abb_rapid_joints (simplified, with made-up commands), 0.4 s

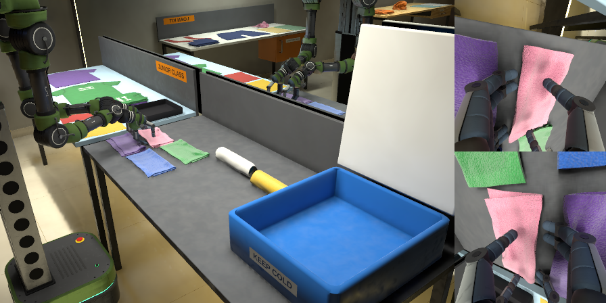R joints -24 -8 100 -40 -35 -135, 540 -88 836, 43 0 -90, -90 0 -43, 41, tips 0 -30 145, 12 28 146, -12 28 147. L joints -29 -2 94 -44 -39 -130, 561 44 836, 42 0 -91, 91 0 42, 40, tips 0 29 145, 12 -28 147, -12 -28 147. Torso joints 668. Base. Camera -242 -1892 1644, 52 74 -42, 81 -59 -4
T_ROB_R: MoveAbsJ [-24.0,-8.2,100.3,-39.8,-35.4,-135.1], v10, fine, tool0;
T_ROB_R: g_MoveTo 40.6;
T_ROB_R: Set_thumb [0.0,-29.5,145.4];
T_ROB_R: Set_index [11.5,27.9,146.4];
T_ROB_R: Set_middle [-11.5,28.5,146.5];
T_ROB_L: MoveAbsJ [-28.8,-2.3,94.4,-44.2,-38.8,-129.8], v10, fine, tool0;
T_ROB_L: g_MoveTo 40.5;
T_ROB_L: Set_thumb [0.0,29.4,145.2];
T_ROB_L: Set_index [11.5,-28.2,146.6];
T_ROB_L: Set_middle [-11.5,-28.2,146.5];
Set_torso [668.0];
Set_base [0.0,0.0,0.0];

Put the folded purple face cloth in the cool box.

T_ROB_R: MoveAbsJ [-23.7,-7.3,104.9,-31.3,-43.4,-144.0], v100, fine, tool0;
T_ROB_R: g_MoveTo 39.2;
T_ROB_R: Set_thumb [0.0,-28.6,145.4];
T_ROB_R: Set_index [11.5,27.8,146.3];
T_ROB_R: Set_middle [-11.5,27.4,146.5];
T_ROB_L: MoveAbsJ [-28.2,-1.7,99.1,-35.3,-45.5,-138.7], v100, fine, tool0;
T_ROB_L: g_MoveTo 39.9;
T_ROB_L: Set_thumb [0.0,29.8,145.4];
T_ROB_L: Set_index [11.5,-27.8,146.5];
T_ROB_L: Set_middle [-11.5,-28.0,146.4];
Set_base [0.0,0.1,0.0];
